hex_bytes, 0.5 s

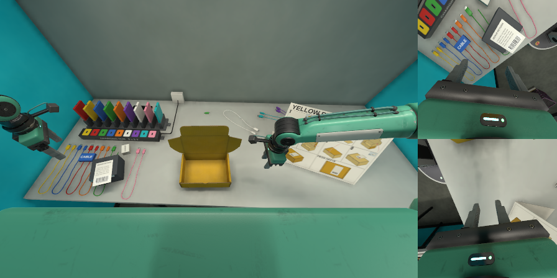R 244 580 285, 0 100 -1, 0 1 100, 35. L -570 485 297, 0 100 0, 59 0 -81, 86. Base. Head 0 55. Camera 733, 0 82 57, 100 0 0

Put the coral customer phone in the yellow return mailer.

7F87FF802800800800ADB8018057FD80080080038F7CB9BB60A800800
